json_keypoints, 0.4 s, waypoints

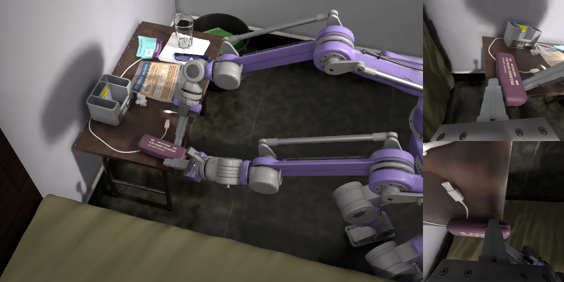R 645 -433 20, 42 46 -78, -76 64 -4, 0. L 695 -368 22, 59 -65 -49, -62 -75 24, 0. Camera 822 387 1194, -19 -55 -81, -95 32 1
{"right": {"points": [594.4, -488.3, 114.2, 653.0, -439.7, 20.9, 637.7, -426.8, 20.1]}, "left": {"points": [624.6, -290.0, 80.7, 688.9, -375.1, 24.8, 701.4, -360.2, 20.0]}}

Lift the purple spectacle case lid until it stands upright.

{"right": {"points": [599.7, -480.8, 111.1, 658.0, -431.7, 17.9, 642.7, -418.9, 17.2]}, "left": {"points": [620.7, -296.1, 80.9, 684.0, -381.9, 24.9, 696.5, -367.1, 20.0]}}
